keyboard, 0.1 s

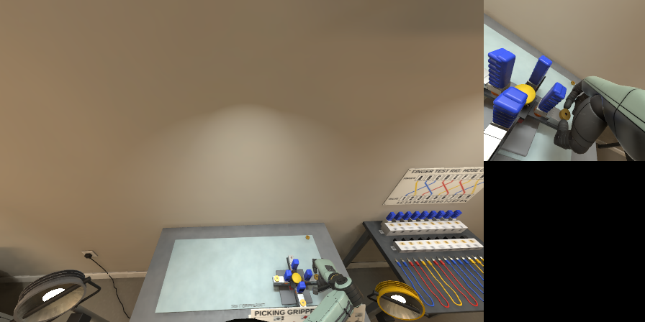R 364 960 342, 0 100 0, 9 0 100, 15, tips 21 33 129, 25 79 131, 8 54 89, -13 48 80. Base. Camera 1071, 0 60 80, 100 0 0

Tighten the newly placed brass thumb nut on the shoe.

> x4 thumb -5 2 0 index 4 -3 0
